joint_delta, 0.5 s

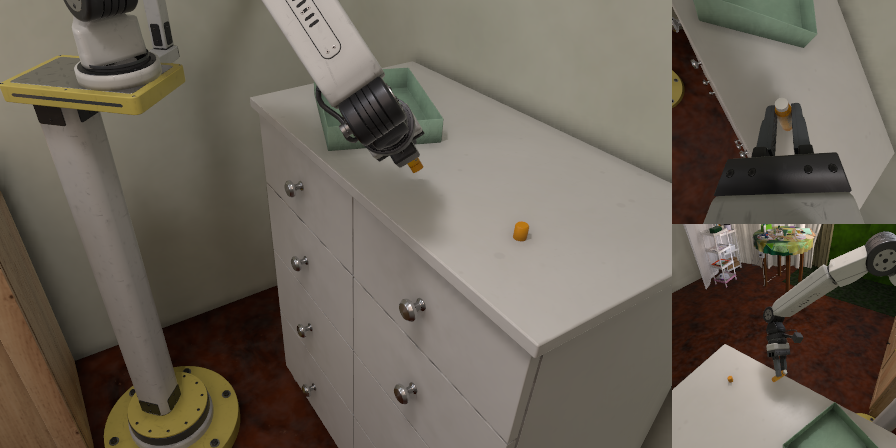R joints 25 54 81 50 78 2, 604 -78 88, 6 81 -59, 79 33 52, 16. Camera 708 -773 441, -23 79 -57, 96 27 -2

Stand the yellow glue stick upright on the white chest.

R519518526584505637484
